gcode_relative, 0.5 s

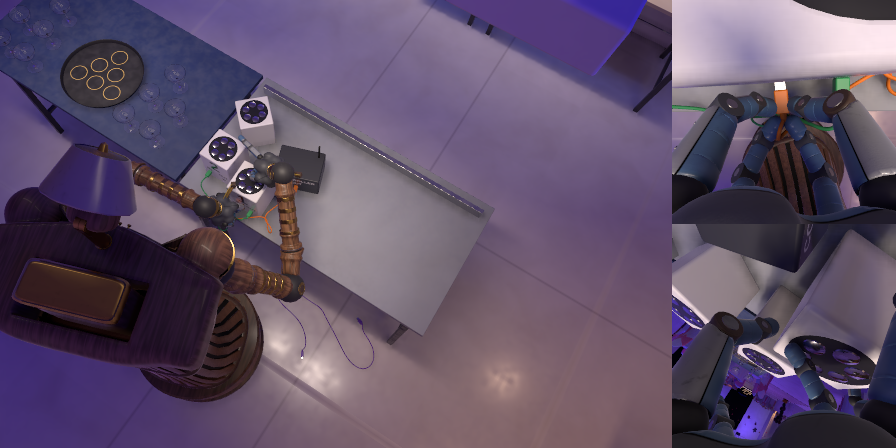R 609 -205 964, 38 44 -81, -80 59 -5, 21, tips 0 -22 179, 146 0 157, -5 19 176, -144 0 160. L 451 -112 830, 35 -12 -93, 38 -89 26, 13, tips 0 19 178, 19 -5 178, -1 -15 176, -14 0 176. Base. Camera -277 -612 2877, 35 3 -93, 22 -97 5

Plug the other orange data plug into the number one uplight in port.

T1 G91 G1 X0.0 Y0.0 Z0.0 A0.0 B0.0 C0.0 S31.1
T1 M100 (middle) 4.9 3.6 1.2
T2 G91 G1 X0.3 Y1.1 Z-0.2 A-1.2 B-4.7 C-0.1 S0.0
T2 M100 (thumb) 0.0 1.0 0.8
T2 M100 (index) 2.3 -0.2 1.7
T2 M100 (middle) -0.5 -2.2 1.4
T2 M100 (ring) -2.7 0.0 1.6
M100 (base) 0.3 0.0 0.0
